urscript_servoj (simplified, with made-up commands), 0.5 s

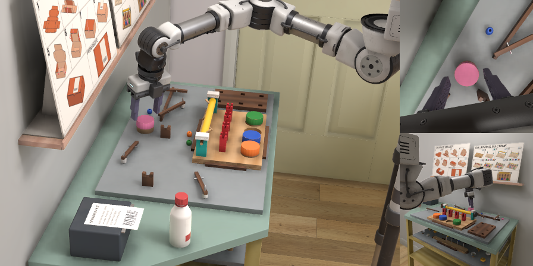R joints 18 100 -97 79 -88 86 -85, 830 193 73, 14 -10 -99, -57 -82 0, 62. Torso joints 615. Base. Camera 226 1707 953, 24 -83 -50, -95 -31 4
servoj([0.3211, 1.7476, -1.6855, 1.3813, -1.5422, 1.5077, -1.4796])
rq_move(110)
set_torso([0.615])
set_base([0.000, 0.000, 0.0000])

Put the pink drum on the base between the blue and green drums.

servoj([0.3208, 1.7100, -1.7224, 1.3928, -1.5854, 1.4602, -1.4610])
